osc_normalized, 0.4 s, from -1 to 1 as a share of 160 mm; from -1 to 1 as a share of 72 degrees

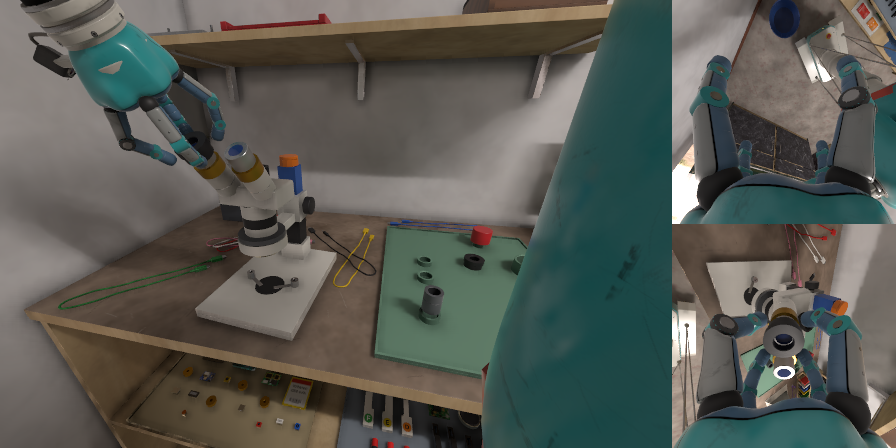R 487 -228 306, 22 -56 -80, -46 -78 42, 52, tips 0 -33 123, 33 0 124, 0 32 123, -33 0 123. L 374 302 486, -5 0 -100, 28 -96 -2, 126, tips 0 73 123, 73 0 123, 0 -73 123, -73 0 123. Base. Head -53 24. Camera 132 -73 343, 55 -73 -41, -80 -61 0

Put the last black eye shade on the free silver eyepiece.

[-0.063, 0.021, 0.245, 0.019, 0.004, 0.006, 0.13, 0.000, -0.011, 0.000, 0.000, 0.000, 0.000, 0.000, 0.011, 0.000, -0.010, 0.000, 0.000, 0.000, 0.000, 0.000, 0.000, 0.000, 0.000, -1.00, 0.000, 0.000, 0.000, 0.000, 0.000, 0.000, 0.000, 0.000, 0.000, 0.000, 0.000, 0.000, 0.000, 0.000, 0.000, 0.000, 0.000]
